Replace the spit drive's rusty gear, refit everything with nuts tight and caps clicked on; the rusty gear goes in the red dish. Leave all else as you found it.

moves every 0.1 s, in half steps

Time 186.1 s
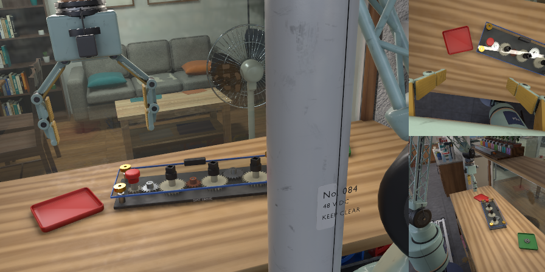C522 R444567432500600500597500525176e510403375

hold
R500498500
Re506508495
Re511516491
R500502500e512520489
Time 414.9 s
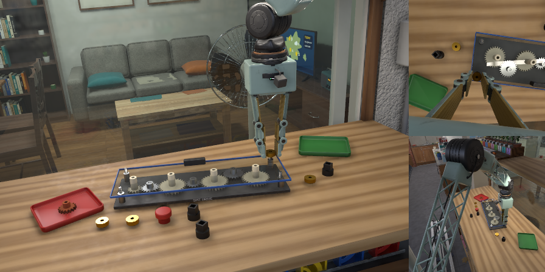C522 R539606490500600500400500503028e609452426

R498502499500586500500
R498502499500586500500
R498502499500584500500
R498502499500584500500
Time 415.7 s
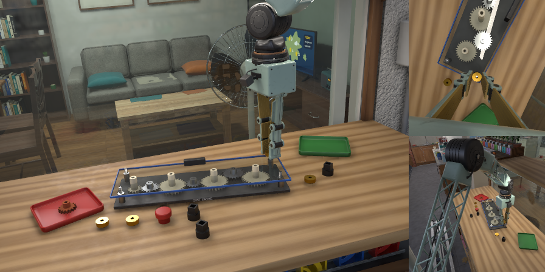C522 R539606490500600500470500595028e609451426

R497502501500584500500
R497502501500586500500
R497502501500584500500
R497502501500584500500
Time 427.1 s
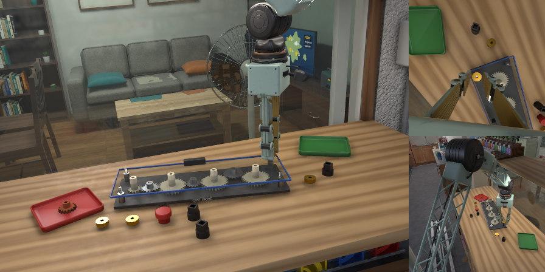C522 R539606490500600500457500410036e609451426

R500500500500496500500
R500500500500468500500
R500500500500436500500
R500500500500418500500
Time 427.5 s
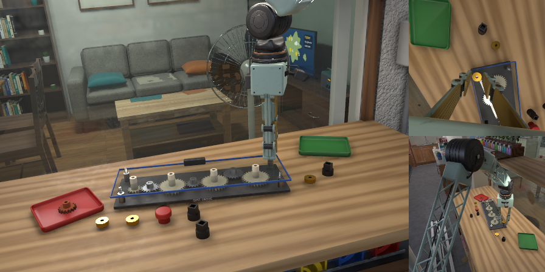C522 R539606490500600500479500402036e609451426

R500500500500416500500
R500500500500416500500
R500500500500416500500
R500500500500416500500
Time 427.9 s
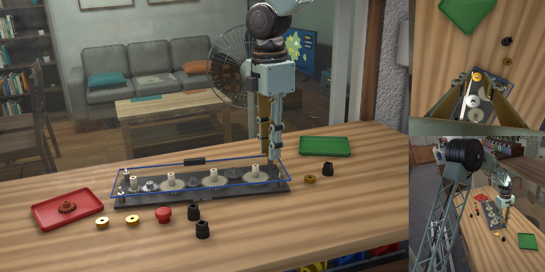C522 R539606490500600500540500408036e609451426

R500500500500416500500
R500500500500416500500
R500500500500418500500
R500500500500418500500
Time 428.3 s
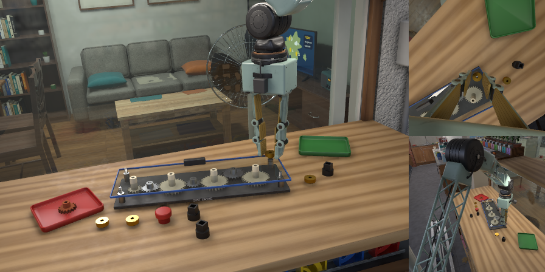C522 R539606490500600500586500449036e609452426

R500500500500416500500
R500500500500416500500
R500500500500416500500
R500500500500418500500
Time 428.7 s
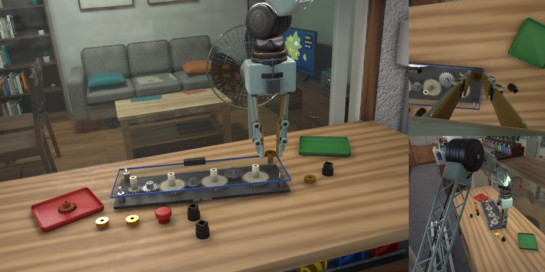C522 R539606490500600500600500508036e609452426

R500500500500416500500
R500500500500416500500
R500500500500416500500
R500500500500416500500
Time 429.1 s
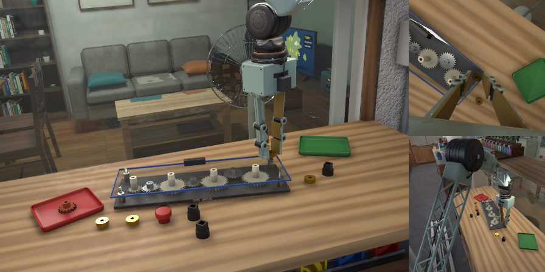C522 R539606490500600500576500564036e609452426

R500500500500416500500
R500500500500416500500
R500500500500418500500
R500500500500418500500
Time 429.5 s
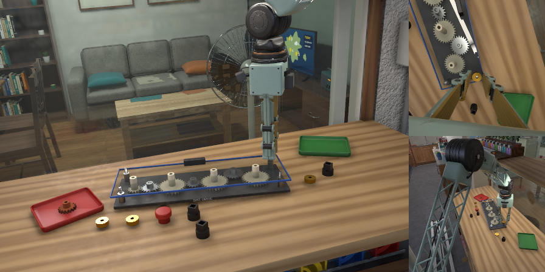C522 R539606490500600500525500597036e609452426

R500500500500416500500
R500500500500416500500
R500500500500416500500
R500500500500418500500
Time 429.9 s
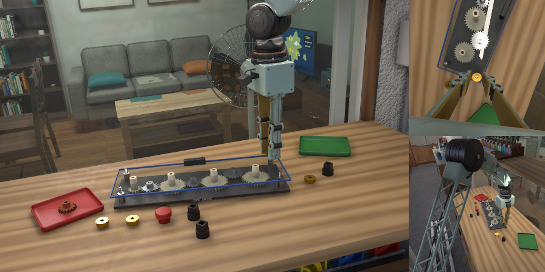C522 R539606490500600500464500593036e609452426

R500500500500418500500
R500500500500416500500
R500500500500416500500
R500500500500416500500
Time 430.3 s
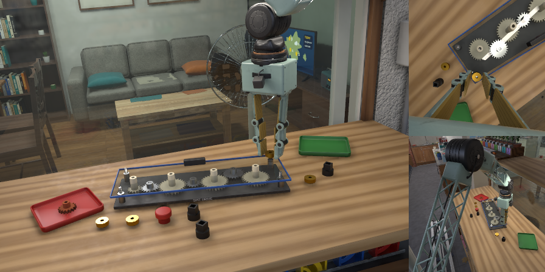C522 R539606490500600500416500555036e609452426

R500500500500416500500
R500500500500436500500
R500500500500468500500
hold
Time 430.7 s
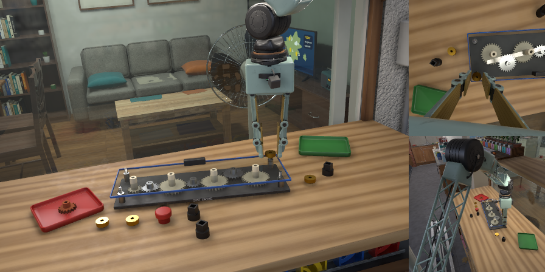C522 R539606490500600500401500513036e609452426

hold
R500500500500502500463
hold
hold
hold
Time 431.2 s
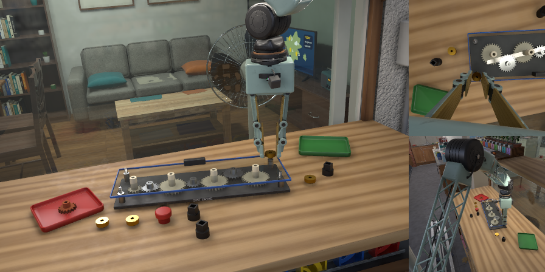C522 R539606490500600500401500513029e609452426

hold
hold
hold
hold
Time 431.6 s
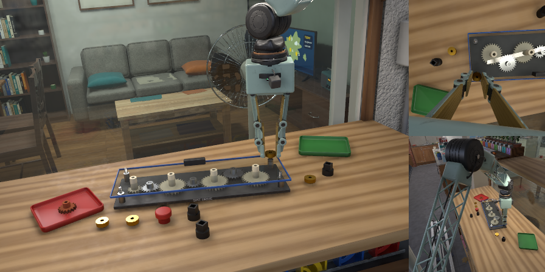C522 R539606490500600500401500513028e609452426

R500500500500534500500
R500500500500568500500
R500500500500584500500
R500500500500584500500
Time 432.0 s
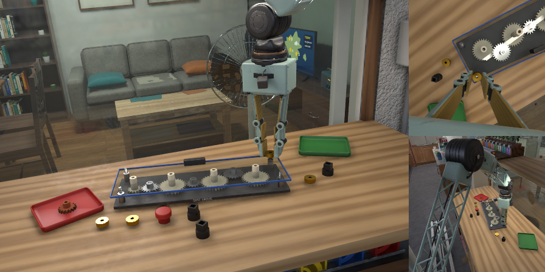C522 R539606490500600500418500557028e609452426

R500500500500584500500
R500500500500584500500
R500500500500584500500
R500500500500584500500
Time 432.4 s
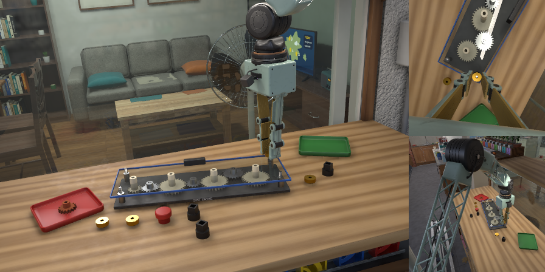C522 R539606490500600500466500594028e609452426

R500500500500584500500
R500500500500584500500
R500500500500584500500
R500500500500582500500
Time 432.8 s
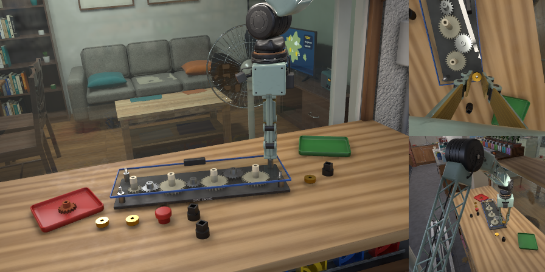C522 R539606490500600500527500596028e609452426

R500500500500582500500
R500500500500584500500
R500500500500584500500
R500500500500584500500
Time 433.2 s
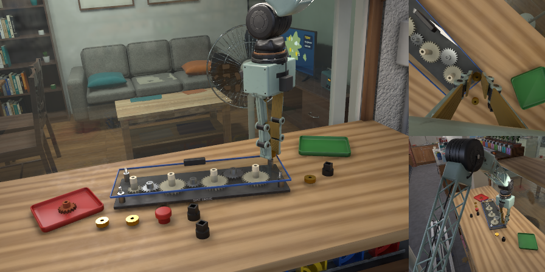C522 R539606490500600500578500563028e609451426

R500500500500584500500
R500500500500584500500
R500500500500584500500
R500500500500584500500
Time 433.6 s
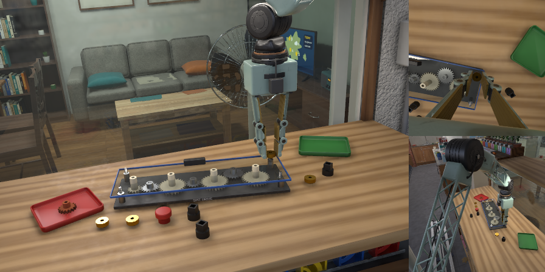C522 R539606490500600500600500506028e609451426

R500500500500584500500
R500500500500584500500
R500500500500582500500
R500500500500584500500
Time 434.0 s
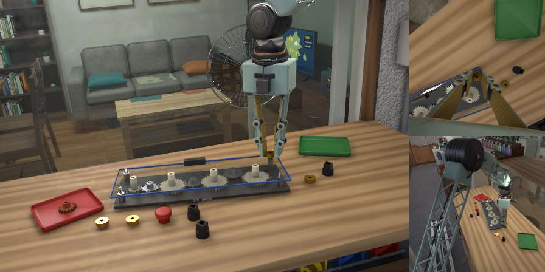C522 R539606490500600500585500447028e609451426

R500500500500584500500
R500500500500584500500
R500500500500584500500
R500500500500584500500
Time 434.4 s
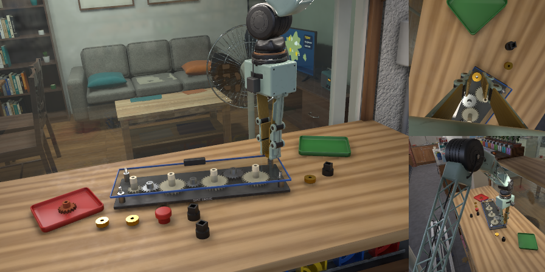C522 R539606490500600500538500407028e609451426

R500500500500584500500
R500500500500584500500
R500500500500584500500
R500500500500582500510
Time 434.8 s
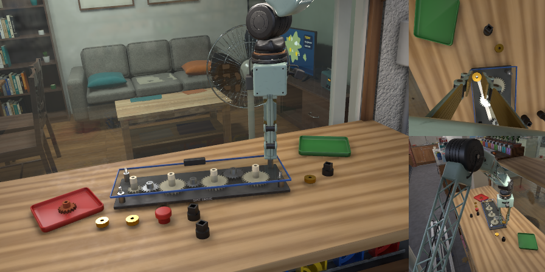C522 R539606490500600500477500403028e609451426

R500500500500560500508
R500500500500530500500
hold
hold
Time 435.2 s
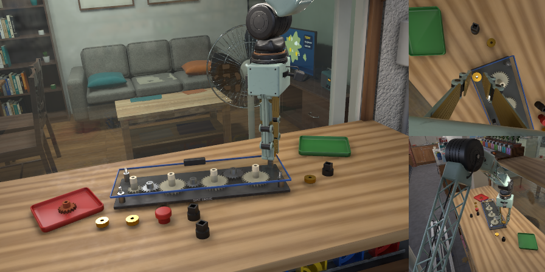C522 R539606490500600500457500410036e609451426

R500500500500476500500
R500500500500444500500
R500500500500422500500
R500500500500416500500
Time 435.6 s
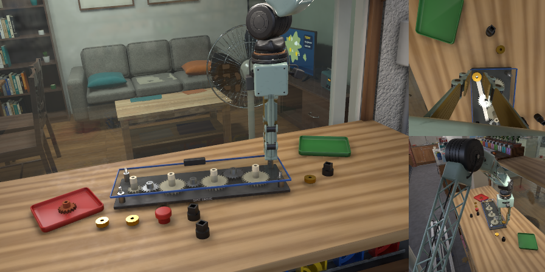C522 R539606490500600500497500400036e609451426

R500500500500416500500
R500500500500416500500
R500500500500416500500
R500500500500416500500
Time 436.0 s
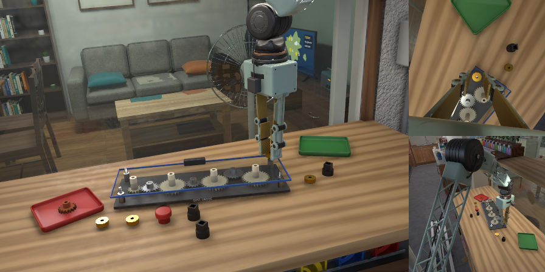C522 R539606490500600500556500417036e609451426

R500500500500416500500
R500500500500416500500
R499500502500416500500
R499500502500418500500
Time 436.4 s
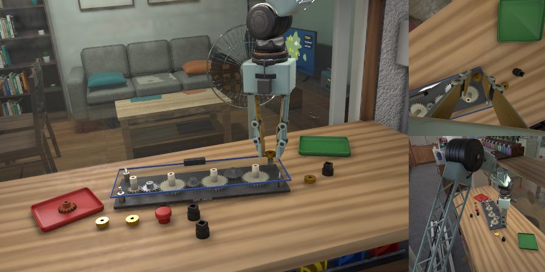C522 R539606490500600500594500466036e609451426

R500500500500418500500
R501500498500416500500
R500500500500416500500
R500500500501416498500
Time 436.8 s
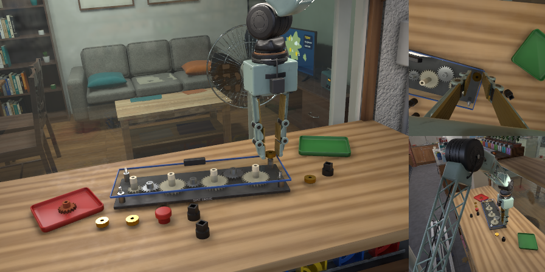C522 R539606490500600500596500526036e609451426

R500500500501416498500
R500500500500416500500
R500500500500416500500
R500500500500416500500
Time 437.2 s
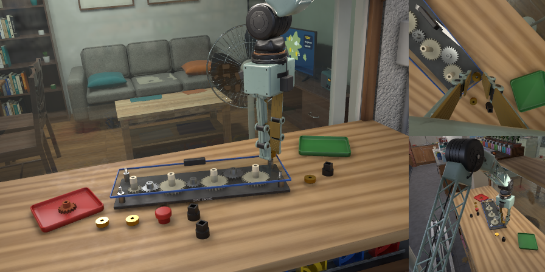C522 R539606490500600500563500578036e609452426

R500500500500418500500
R500500500500418500500
R500500500500416500500
R500500500500416500500
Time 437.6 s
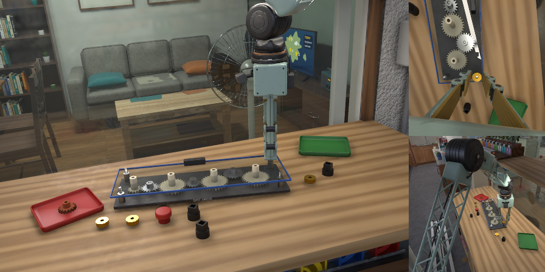C522 R539606490500600500506500600036e609451426

R500500500500416500500
R500500500500416500500
R500500500500416500500
R500500500500418500500
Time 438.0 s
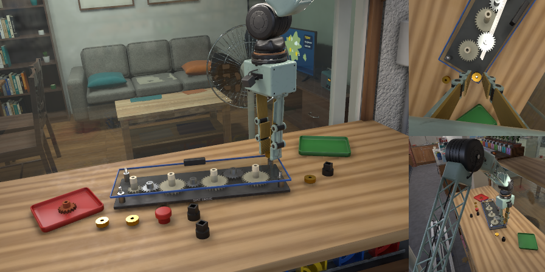C522 R539606490500600500447500585036e609452426

R500500500500418500500
R500500500500416500500
R500500500500416500500
R500500500500416500500
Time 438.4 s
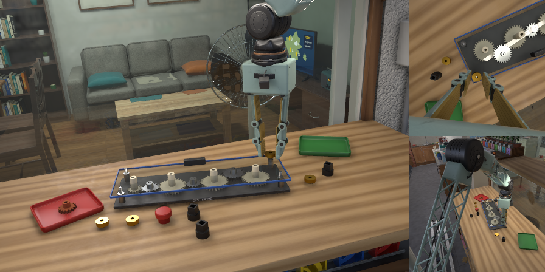C522 R539606490500600500408500538036e609452426

R500500500500418500500
R500500500500418500500
R500500500500416500500
R500500500500434500500
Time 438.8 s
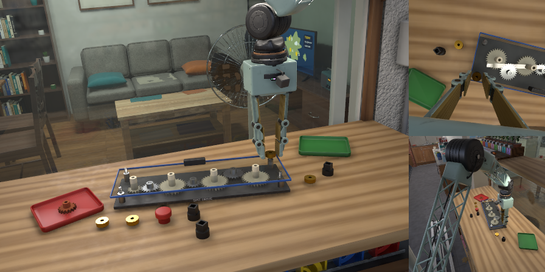C522 R539606490500600500402500479036e609452426

R500500500500468500500
hold
R500500500
R500500500500502500464
R500500500
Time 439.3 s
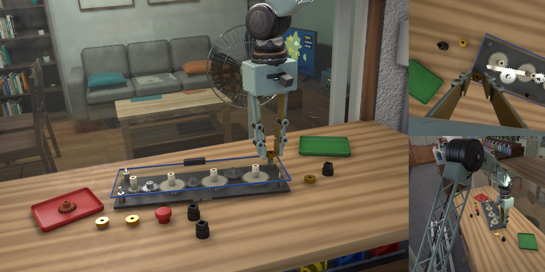C522 R539606490500600500404500472036e609452426

hold
hold
hold
hold
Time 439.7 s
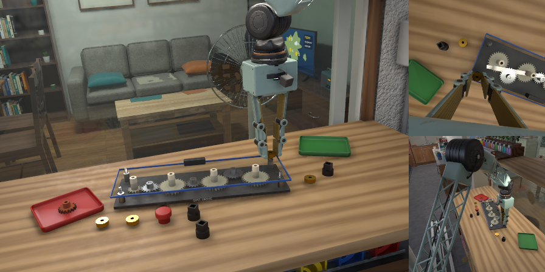C522 R539606490500600500404500472028e609452426

hold
hold
R500500500500534500500
R500500500500568500500
R500500500500582500500
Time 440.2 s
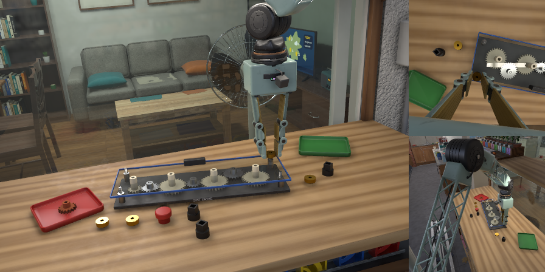C522 R539606490500600500400500496028e609452426

R500500500500582500500
R500500500500584500500
R498500499500584500500
R498500499500584500500
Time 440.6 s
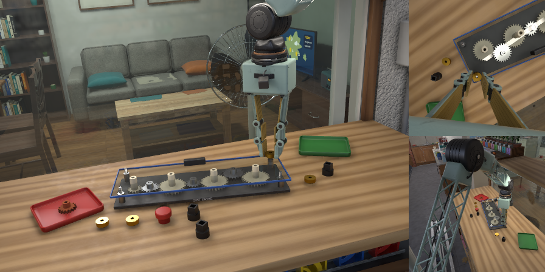C522 R539606490500600500416500554028e609452426

R498500499500584500500
R500500500500582500500
R500500500500582500500
R500500500500584500500
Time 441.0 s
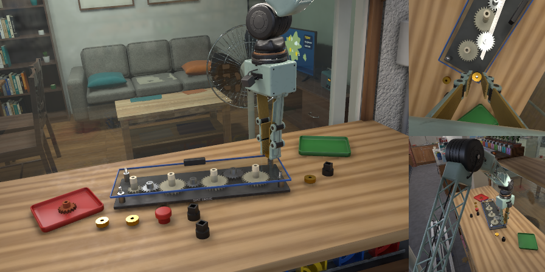C522 R539606490500600500463500593028e609452426

R498500499500584500500
R498500499500584500500
R497500501500584500500
R499500502500584500500
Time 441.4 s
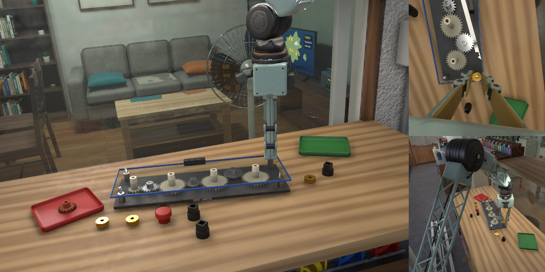C522 R539606490500600500524500597028e609452426

R499500502500584500500
R499500502500582500500
R497500501500580500500
R497500501500560500500
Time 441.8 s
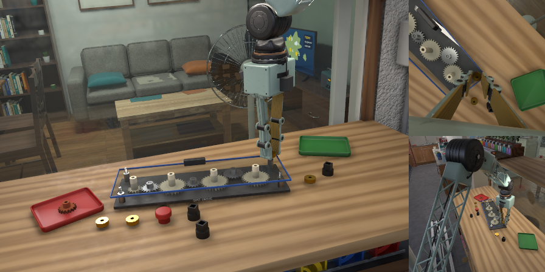C522 R539606490500600500575500566028e609452426

R499500502500540500500
R499500502500528500500
R499500502500528500500
R499500502500528500500
